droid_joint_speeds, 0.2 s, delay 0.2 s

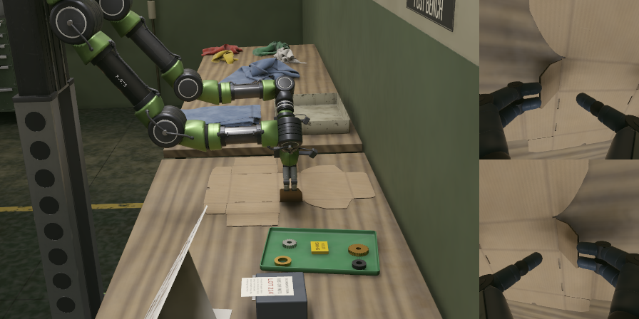R joints 0 29 62 51 -90 91, 643 -108 69, 1 20 -98, -1 -98 -20, 46, tips 0 -32 130, 12 32 130, -12 32 130. L joints 6 31 59 51 -95 86, 646 169 70, 1 -20 -98, -1 -98 20, 47, tips 0 32 130, 12 -31 130, -12 -31 130. Torso joints 652. Base. Camera 572 -1882 819, -4 94 -35, 100 3 -5

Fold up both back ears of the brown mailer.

[-0.03, 0.05, -0.47, 0.55, 0.19, -0.44, 0.69, 0.000, 0.000, 0.000, 0.000, 0.000, 0.000, 0.000, 0.000, 0.000, -0.04, 0.06, -0.48, 0.50, 0.16, -0.37, 0.68, 0.000, 0.000, 0.000, 0.000, -0.006, 0.005, 0.000, -0.005, 0.005, 0.000, 0.000, 0.000, 0.00]
